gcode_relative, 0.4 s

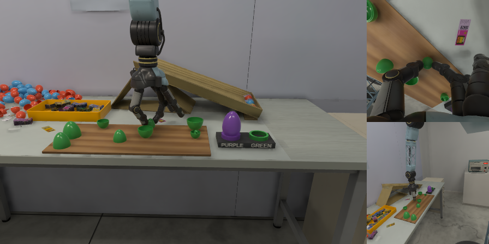R 682 -123 47, 1 0 -100, 70 -71 1, 18, tips 0 -22 176, 30 113 167, 0 19 178, -30 109 170. Camera -148 -324 355, 93 10 -35, 11 -99 1

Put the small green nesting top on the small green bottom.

G91 G1 X-31.5 Y-82.8 Z59.6 A0.0 B0.0 C0.0 S2.8
M100 (index) 0.0 -6.6 3.4
M100 (ring) 0.0 -10.1 5.0
